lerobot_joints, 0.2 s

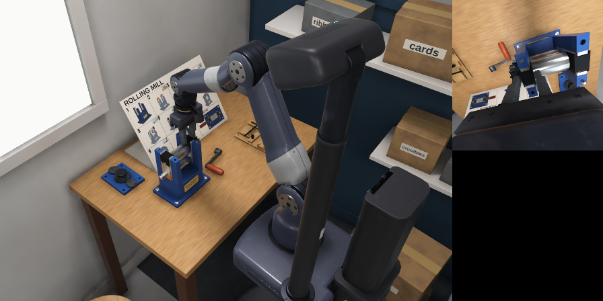R joints 3 39 80 1 61 -8, 546 -20 204, 0 1 -100, -9 100 1, 33. Torso joints 540. Base. Camera -315 681 1171, 51 -52 -68, -72 -69 0
{"j1.pos": 2.7, "j2.pos": 39.1, "j3.pos": 79.9, "j4.pos": 0.7, "j5.pos": 61.1, "j6.pos": -8.3, "grip.pos": 30, "t1.pos": 540.0, "forward.pos": 0.0, "left.pos": 0.0, "turn_left.pos": 0.0}

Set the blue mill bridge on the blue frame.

{"j1.pos": 2.6, "j2.pos": 38.2, "j3.pos": 79.4, "j4.pos": 0.7, "j5.pos": 62.5, "j6.pos": -8.2, "grip.pos": 37, "t1.pos": 540.0, "forward.pos": 0.2, "left.pos": 0.0, "turn_left.pos": 0.0}
